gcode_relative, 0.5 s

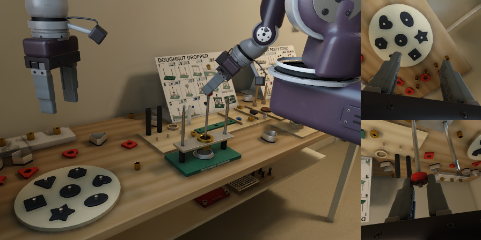R 446 40 248, 55 33 -77, -51 86 -1, 22. L 406 480 296, 0 1 -100, -64 77 0, 61. Base. Camera -150 608 480, 73 -57 -38, -60 -80 3

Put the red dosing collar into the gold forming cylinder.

T1 G91 G1 X0.2 Y0.4 Z-24.5 A0.0 B0.0 C0.0 S17.6
T2 G91 G1 X-0.3 Y-0.2 Z0.2
